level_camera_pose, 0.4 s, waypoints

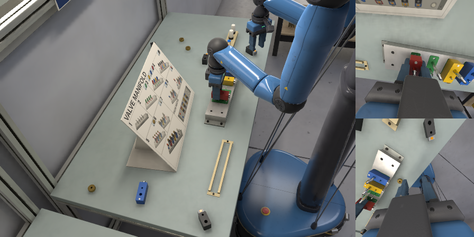R 277 813 1159, 0 100 0, 89 0 46, 38. L 86 880 939, 0 100 0, 31 0 95, 28. Base. Camera 953, -6 73 68, 100 9 0
R569703540500600500589500546038 L522720485500600500531500595028 B500500500

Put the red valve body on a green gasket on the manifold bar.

L522725485500600500530500595000 B500500499
